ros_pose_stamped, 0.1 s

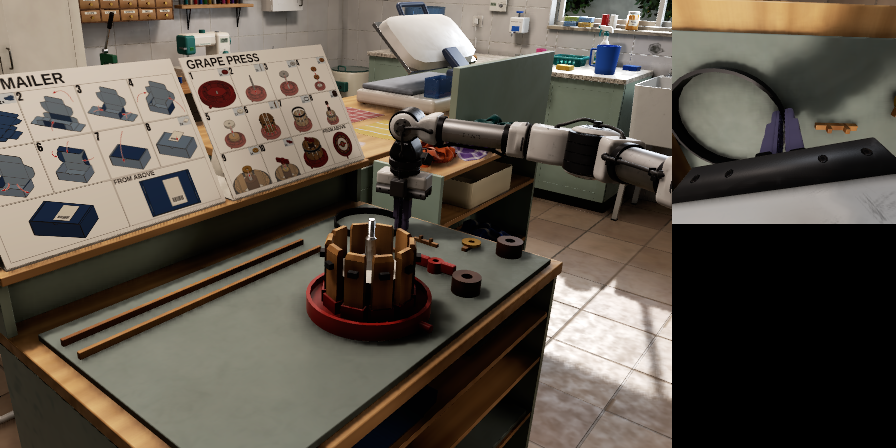R 880 -162 911, 0 0 -100, -97 -25 0, 5. Base. Camera 182 882 1412, 60 -71 -37, -76 -65 2
pose: {position: {x: 0.8796, y: -0.1616, z: 0.9106}, orientation: {x: -0.792, y: 0.610, z: -0.003, w: 0.001}}
gripper: {position: 0.0054}
base: {forward: 0.0000, left: 0.0000, turn_left: 0.000}

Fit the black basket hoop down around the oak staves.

pose: {position: {x: 0.8797, y: -0.1617, z: 0.9104}, orientation: {x: -0.792, y: 0.611, z: -0.003, w: 0.001}}
gripper: {position: 0.0000}
base: {forward: 0.0000, left: 0.0001, turn_left: 0.000}
